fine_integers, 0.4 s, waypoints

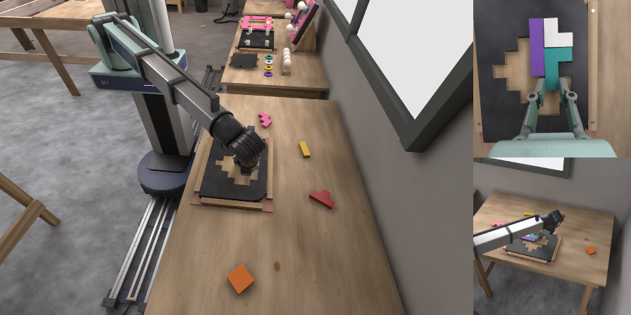R 481 585 45, -45 -1 -89, -1 100 0, 24. Camera 977 604 642, -67 -8 -74, -11 99 0
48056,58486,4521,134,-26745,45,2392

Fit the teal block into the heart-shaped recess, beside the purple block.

48054,58487,4421,135,-26745,45,3917
